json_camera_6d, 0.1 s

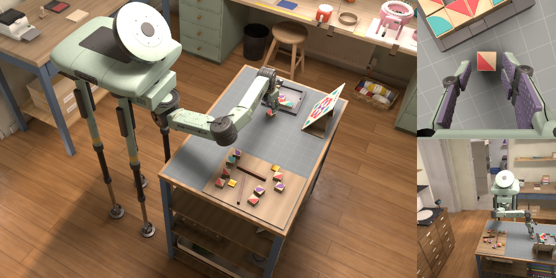R 314 -166 1987, 21 48 85, 63 60 -50, 46. Base. Camera 1455, 2 -66 -75
{"arm": {"position": [0.314, -0.166, 1.987], "rotation": [0.747, -0.641, 0.177, 0.630, 0.598, -0.496], "gripper": 0.046}, "base": [0.000, 0.000, 0.000]}

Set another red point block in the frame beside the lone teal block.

{"arm": {"position": [0.316, -0.167, 1.989], "rotation": [0.779, -0.534, 0.328, 0.622, 0.597, -0.506], "gripper": 0.046}, "base": [0.000, 0.000, 0.000]}
